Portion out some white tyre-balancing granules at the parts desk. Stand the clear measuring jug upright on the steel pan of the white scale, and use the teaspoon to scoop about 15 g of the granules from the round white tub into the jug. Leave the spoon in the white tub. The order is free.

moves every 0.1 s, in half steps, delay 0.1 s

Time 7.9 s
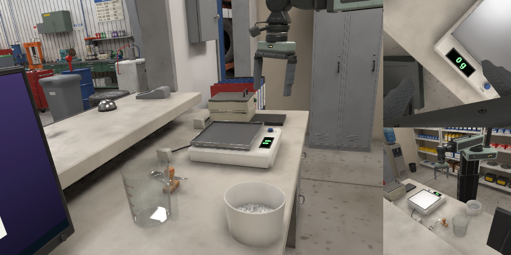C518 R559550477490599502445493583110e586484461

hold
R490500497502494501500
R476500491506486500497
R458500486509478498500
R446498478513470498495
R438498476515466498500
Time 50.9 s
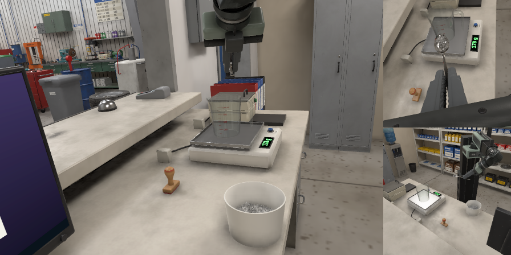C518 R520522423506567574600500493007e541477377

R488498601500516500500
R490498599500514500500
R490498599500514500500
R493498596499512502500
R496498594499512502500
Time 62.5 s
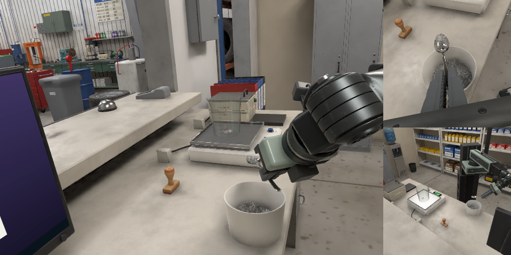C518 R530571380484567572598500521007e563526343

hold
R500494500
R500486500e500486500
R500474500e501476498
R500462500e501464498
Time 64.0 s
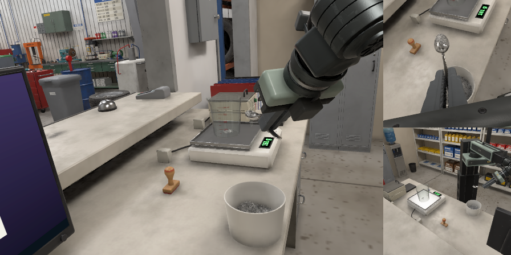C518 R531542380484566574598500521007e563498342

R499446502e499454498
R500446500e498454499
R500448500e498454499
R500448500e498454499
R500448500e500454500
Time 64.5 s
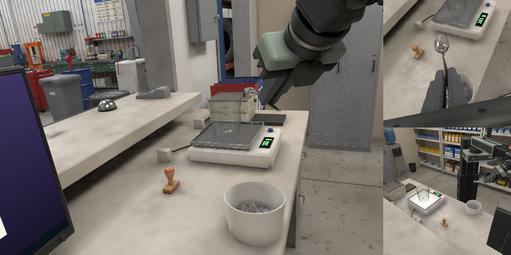C518 R531530380484566574598500521007e563486342

R500452500e499454502
R500462500e498456506
R499474502e499470504
R500488500
hold
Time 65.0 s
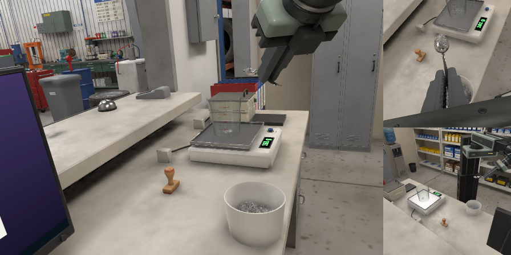C518 R531522380484567572598500521007e563477343

hold
hold
R492498527500506500500
R483498553500512500500
R477500573500514500500
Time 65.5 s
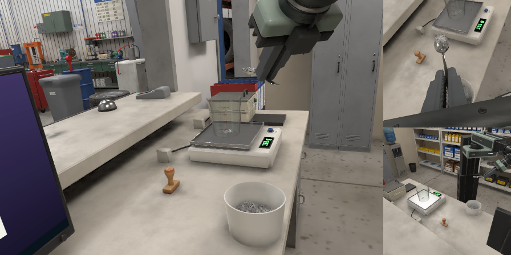C518 R530522383486567573598500519007e562477344

R477498581500516500500
R477498589500518500500
R475498595502518501500
R477498604502518501500
R478498606502518501500
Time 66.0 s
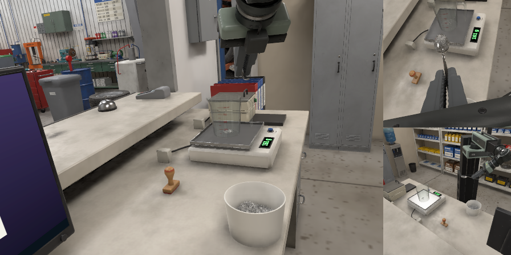C518 R523522406498567574600500503007e550477361

R479498610500518500500
R481498611502518501500
R483498612501518502500
R485498610501516502500
R489498609500516500500
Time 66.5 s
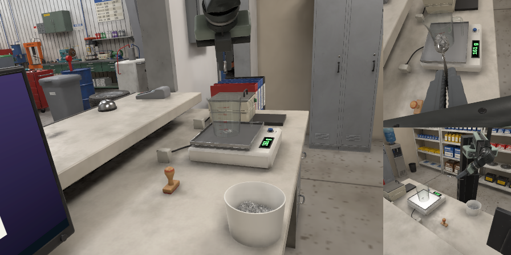C518 R518522438511567573599500485007e535477391

R492498606500516500500
R493498604500514500500
R494498602500514500500
R496500601500514500500
R499500599499512502500
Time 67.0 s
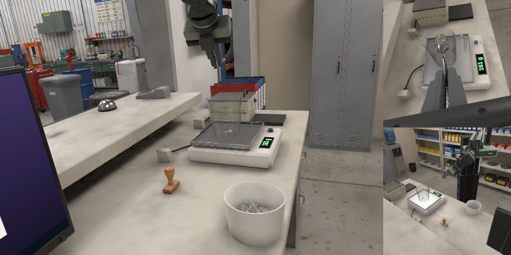C518 R516522462521568571596500472007e528477410

R501502598499512502500
R504506595497512503500
R505520591488510505500
R509532586481508507500
R510542567474508511500
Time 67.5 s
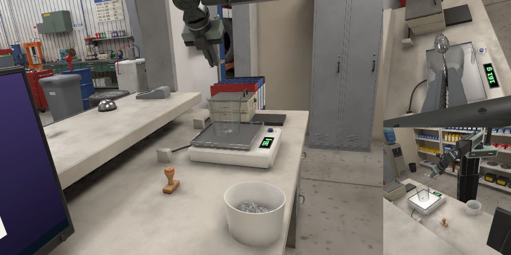C518 R518527490526574562592500461007e524477441

R508546546469506514500
R505546526466502515500
R502544513466500515500
R504540507466500515500
R504536507466500515500
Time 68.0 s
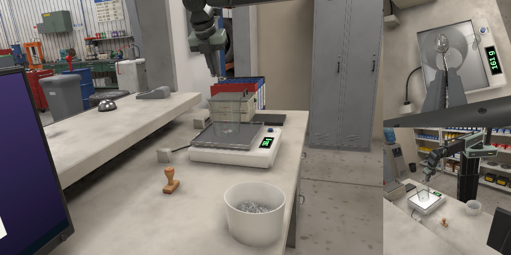C518 R519537497518590540591500459007e529477459

R505530512466500515500
R504524514464500517500
R506518514464500517500
R508512517464500517500
R509504519465500515500
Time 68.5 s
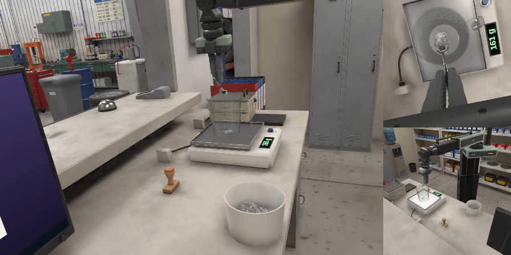C518 R520543500504599510591500459007e538477479

R509498519462500516500
R510492522462500516500
R510486522464500517500
R509478519465500515500
R509474519466500515500
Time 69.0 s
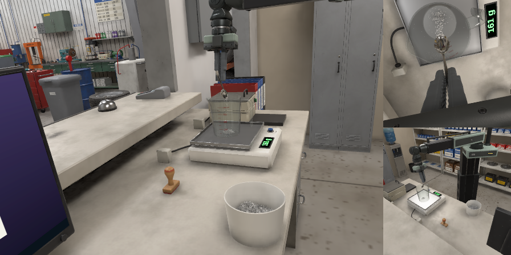C518 R523542505490597477591500459007e548477502

R507468519466500515500
R508466517469500514500
R506470514474500509500
R505476512481500507500
R503484505490500505500
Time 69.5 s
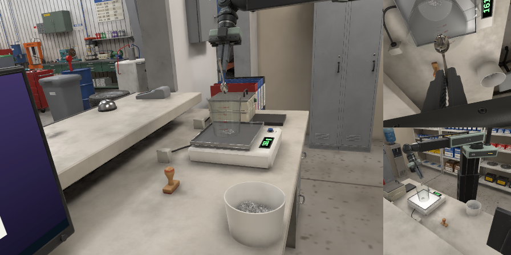C518 R525534510479586453591499459007e555477522

hold
R500498500500500500500
hold
R499500496
R496498472500496500500
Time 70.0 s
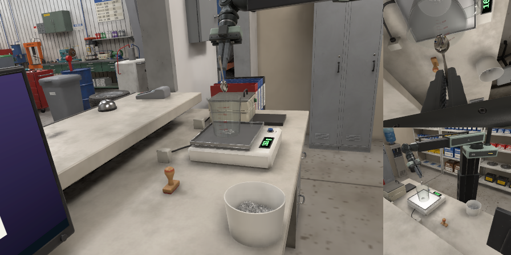C518 R525533510478584450591500459007e556477526

R491496445498492499500
R488496418498488499500
R487496401498486501500
R490496391498484501500
R493498388498484499500
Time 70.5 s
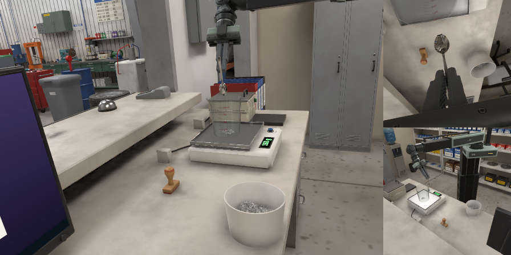C518 R522533489483583447595500469007e552477508

R495500386500484500500
R497500387500484500500
R499500387500482500500
R500502390502484499500
R500504390504484499500
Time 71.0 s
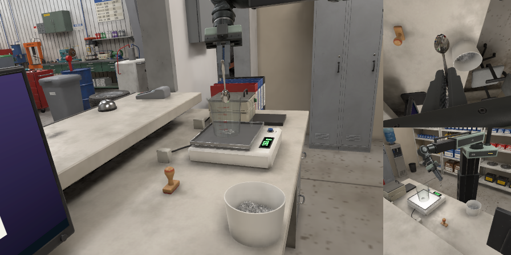C518 R521533462491584446598500482007e549477487

R503504388504484499500
R505504389504484499500
R505506389504484499500
R506506391506484500500
R508508392506484500500
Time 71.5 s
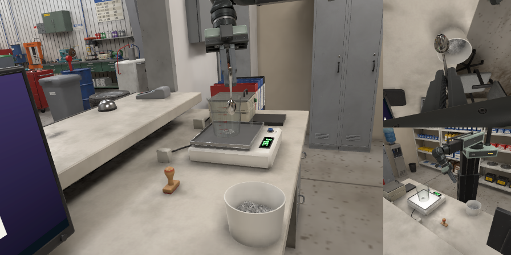C518 R522535430500587450600499498007e545477454

R512508391508484500500
R515508390508484502500
R515508390510486503500
R516510392510486501500
R519510399510486501500
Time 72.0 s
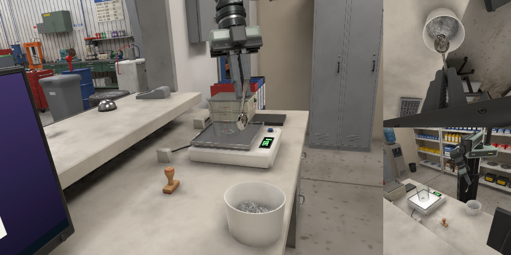C518 R526538401505591459599500512007e547477425

R520508408508486500500
R518506424506488502500
R514504444506492502500
R507502469
hold
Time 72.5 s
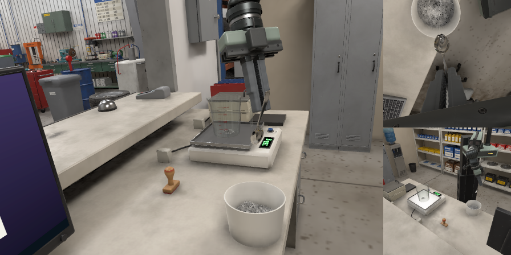C518 R530539384508593465598500521007e549477407

hold
hold
hold
R500506500
R500516500e501516498
R500528500e501528498
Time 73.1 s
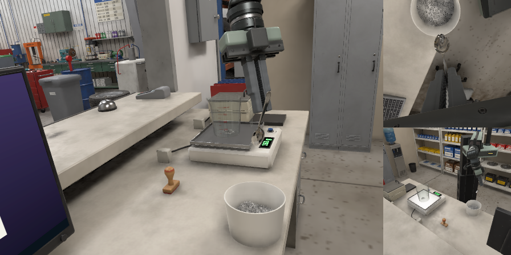C518 R530540384508593465598500520007e549478406

R500538500e501538498
R500548500e501544496
R500558500e502546492
R500560500e503546490
R502556501e503546497
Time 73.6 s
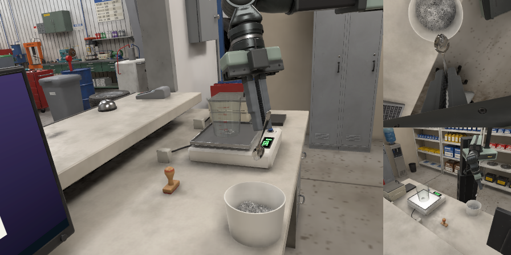C518 R530550384507594466598500520007e549487406

R502556501e502546499
R500556500e501546498
R500554500e501546498
R500556500e501546498
R500556500e501546498
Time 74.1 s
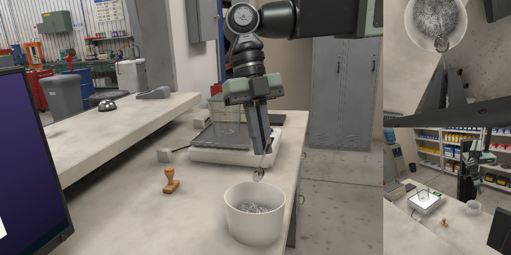C518 R530563384507594466598500520007e550500405

R500558500e501546496
R500554500e501546498
R500556500e501546498
R500554500e501546498
R500556500e501546498
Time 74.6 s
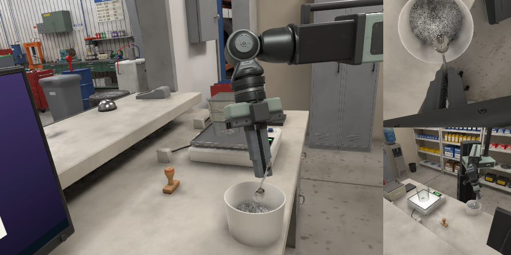C518 R530576384507594466598500520007e550515405

R500554500e501546498
R500550500e499546502
R500540500e498544506
R500526500e499528504
hold
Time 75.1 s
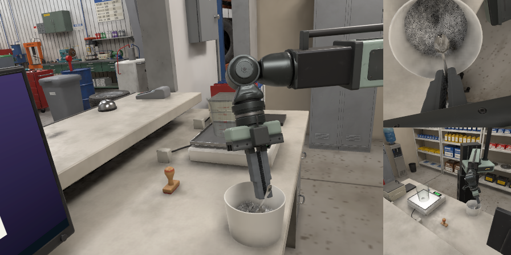C518 R530587384508593465598500520007e550524406

hold
hold
hold
hold
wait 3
R498508508512498503500
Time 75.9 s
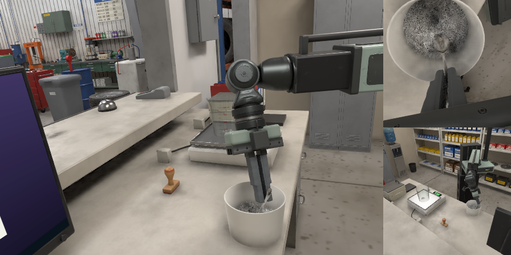C518 R530588384508593465598500520007e549526406

R496516513521498506500
R496518515527500506500
R495516517527500506500
R497512518527500506500
R498508516529500506500
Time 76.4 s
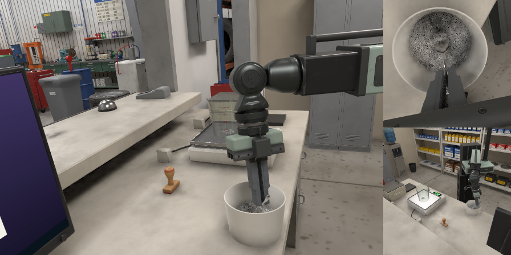C518 R529592387504599483598500521007e551526399

R499506512535500508500
R498500506541500510500
R501490496551500510500
R504474487557500512500
R505458474561500513500
